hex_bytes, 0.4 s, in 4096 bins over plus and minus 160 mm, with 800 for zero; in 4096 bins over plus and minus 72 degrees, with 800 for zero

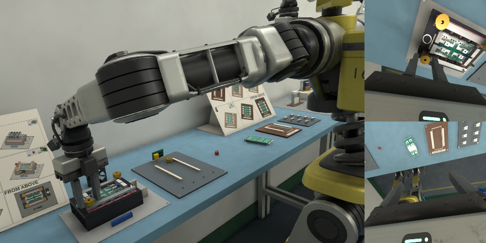R 393 66 1056, 0 100 0, 75 0 66, 110. L -254 350 578, 1 100 0, 66 0 75, 33. Base. Camera 428, -2 28 96, 100 7 0

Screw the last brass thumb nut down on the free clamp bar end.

80080080080080080000080580B7677FF800781A7F800800800
